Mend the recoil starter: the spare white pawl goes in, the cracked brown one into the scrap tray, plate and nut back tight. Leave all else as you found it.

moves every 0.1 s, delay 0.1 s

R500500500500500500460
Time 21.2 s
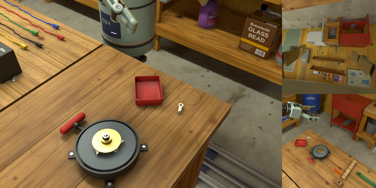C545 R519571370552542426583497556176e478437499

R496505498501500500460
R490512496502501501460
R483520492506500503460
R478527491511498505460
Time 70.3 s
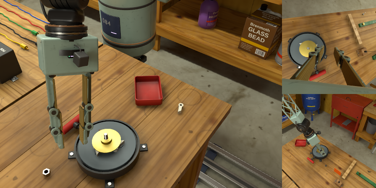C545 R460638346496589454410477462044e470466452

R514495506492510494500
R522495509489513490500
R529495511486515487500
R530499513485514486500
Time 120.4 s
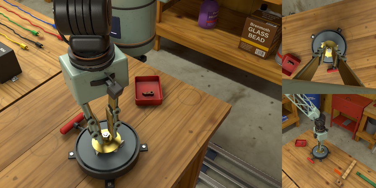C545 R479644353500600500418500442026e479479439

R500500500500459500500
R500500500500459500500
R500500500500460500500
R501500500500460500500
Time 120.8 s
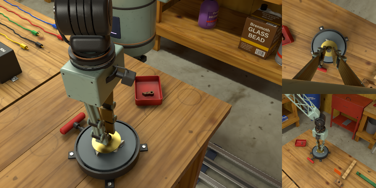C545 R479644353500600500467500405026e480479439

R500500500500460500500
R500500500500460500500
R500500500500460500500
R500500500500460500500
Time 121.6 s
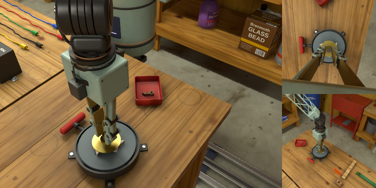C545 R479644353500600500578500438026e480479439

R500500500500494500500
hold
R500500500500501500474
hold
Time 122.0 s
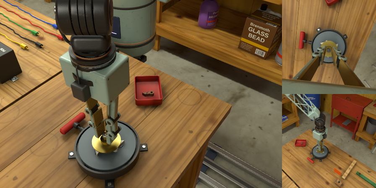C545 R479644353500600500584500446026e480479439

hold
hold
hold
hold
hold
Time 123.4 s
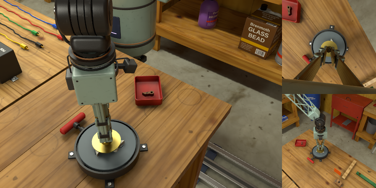C545 R479644353500600500505500400016e480479439

R500500500500540500500
R500500500500540500500
R500500500500541500500
R500500500500541500500
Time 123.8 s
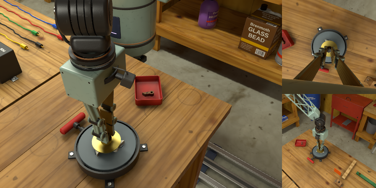C545 R479644353500600500446500416016e480479439

R500500500500540500500
R500500500500540500500
R500500500500540500500
R500500500500541500500
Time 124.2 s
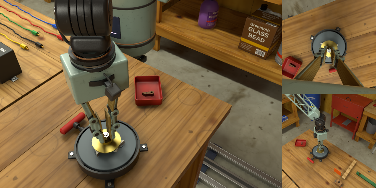C545 R479644353500600500405500470016e480479439

R500500500500541500500
R500500500500540500500
R500500500500540500500
R500500500500540500500
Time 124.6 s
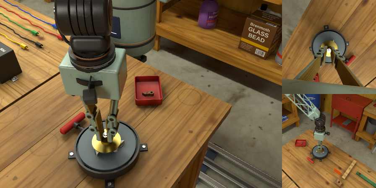C545 R479644353500600500403500523016e480479439

R500500500500541500500
R500500500500541500500
R500500500500540500500
R500500500500540500500
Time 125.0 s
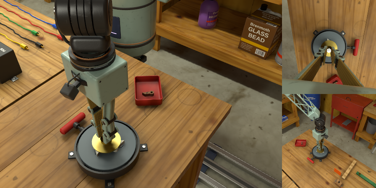C545 R479644353500600500435500576016e480479439

R500500500500541500500
R500500500500541500500
R500500500500540500500
R500500500500540500500
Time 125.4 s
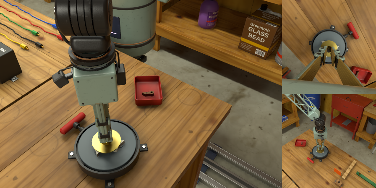C545 R479644353500600500499500600016e480479439

R500500500500540500500
R500500500500540500500
R500500500500541500500
R500500500500541500500
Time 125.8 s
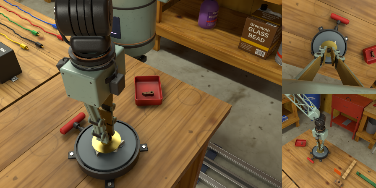C545 R479644353500600500550500587016e480479439

R500500500500540500500
R500500500500535500510
R500500500500520500500
R500500500500506500500
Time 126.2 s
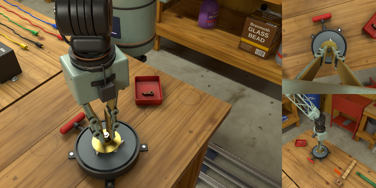C545 R479644353500600500589500546023e480479439

hold
hold
hold
R500500500500483500500
R500500500500465500500
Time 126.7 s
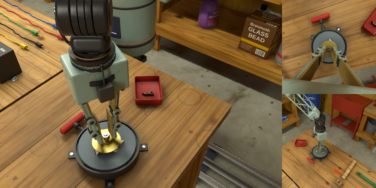C545 R479644353500600500587500549026e480479439

R500500500500459500500
R500500500500459500500
R500500500500460500500
R500500500500460500500
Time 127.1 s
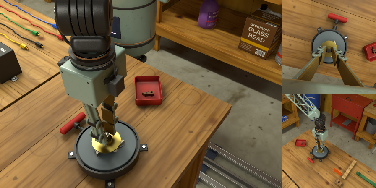C545 R479644353500600500543500590026e480479439

R500500500500459500500
R500500500500459500500
R500500500500460500500
R500500500500460500500
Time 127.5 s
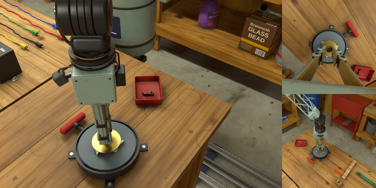C545 R479644353500600500475500597026e480479439

R500500500500460500500
R500500500500460500500
R500500500500459500500
R500500500500459500500
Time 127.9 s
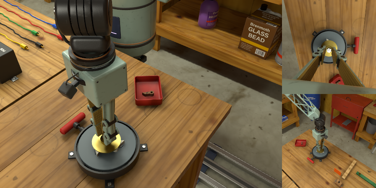C545 R479644353500600500429500570026e480479439

R500500500500460500500
R500500500500460500500
R500500500500460500500
R500500500500460500500
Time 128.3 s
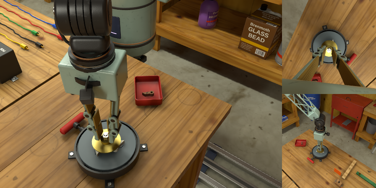C545 R479644353500600500400500508026e480479439

R500500500500459500500
R500500500500459500500
R500500500500460501500
R500500500500460501500
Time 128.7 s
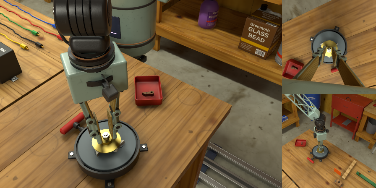C545 R479644353500600500410500455026e479479439

R501500500500459500500
R500500500500459500500
R500500500500460500500
R500500500500460500500
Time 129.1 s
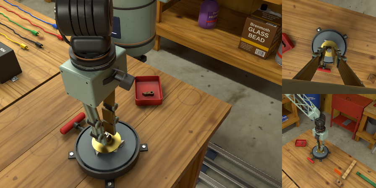C545 R479644353500600500453500412026e480479439

R500500500500460500500
R500500500500460500500
R500500500500460500500
R500500500500459500500
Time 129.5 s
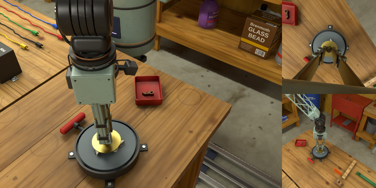C545 R479644353500600500513500401026e480479439

R500500500500459500500
R500500500500460500500
R500500500500460500500
R500500500500465500500
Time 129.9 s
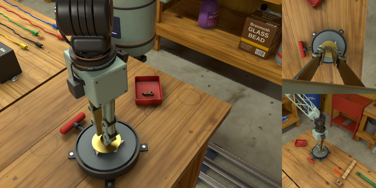C545 R479644353500600500568500427026e480479439

R500500500500480500500
hold
hold
R500500500500501500474
